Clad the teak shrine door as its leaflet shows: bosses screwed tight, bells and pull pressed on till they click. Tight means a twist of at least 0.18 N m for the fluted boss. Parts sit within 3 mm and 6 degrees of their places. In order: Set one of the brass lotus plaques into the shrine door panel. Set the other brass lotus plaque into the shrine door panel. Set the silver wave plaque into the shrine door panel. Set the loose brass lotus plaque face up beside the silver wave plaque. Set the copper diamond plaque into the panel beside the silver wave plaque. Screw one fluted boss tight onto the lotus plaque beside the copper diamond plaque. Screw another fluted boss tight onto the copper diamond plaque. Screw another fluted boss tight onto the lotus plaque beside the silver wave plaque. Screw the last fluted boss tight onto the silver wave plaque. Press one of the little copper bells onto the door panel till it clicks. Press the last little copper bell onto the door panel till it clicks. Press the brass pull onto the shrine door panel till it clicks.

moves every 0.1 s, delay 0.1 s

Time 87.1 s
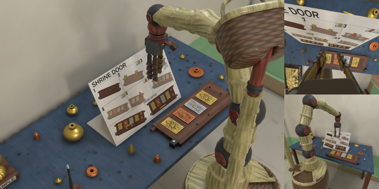C543 R517786603501600501551499586040e571689520

R459467518499484501500
R458471520500484501500
R455476522500485501500
R453483524500485501500
R451492524500484501500
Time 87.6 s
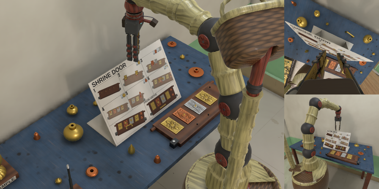C543 R492768615500600500524500597040e554695536

R451503522501484501500
R451514518501485501500
R455526511501485501500
R461537504500485501500
R468544498500485501500
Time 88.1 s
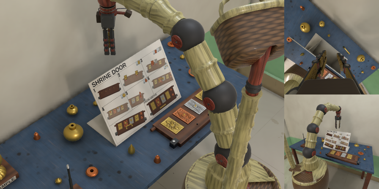C543 R467774624501600500496500600040e536707549

R474548494500485501500
R479551492501484501500
R483553490501484501500
R487554489500485501500
R490553489500485501500
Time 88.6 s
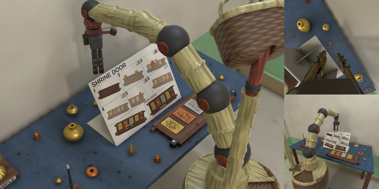C543 R454800621501600500469500595040e528715551

R492550490500486501500
R495544492500488501500
R498536495500490501500
R500528497500492501500
R501521498500494501500
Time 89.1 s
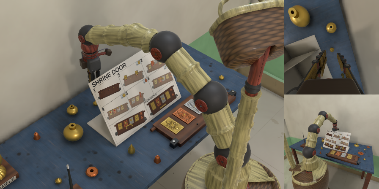C543 R450824618500600499448501586040e523721553

R501515499
R501509500501499500500
R501504499
R501501499
hold
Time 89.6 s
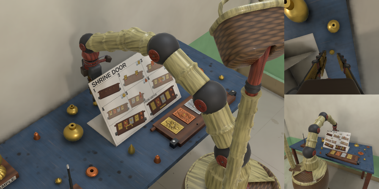C543 R450831617500600500445500583040e522722554

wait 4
R501498500
hold
hold
hold
R501506500
R502514501
R502521501
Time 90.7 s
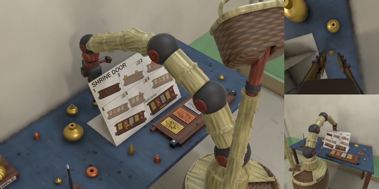C543 R450833618500600500445500583040e522723554

R501522501
R501518500
R501512499500500501474
R501506499
R502503499
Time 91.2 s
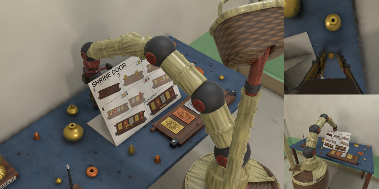C543 R450843618500600500445500583040e520727556

hold
hold
hold
hold
R501488500
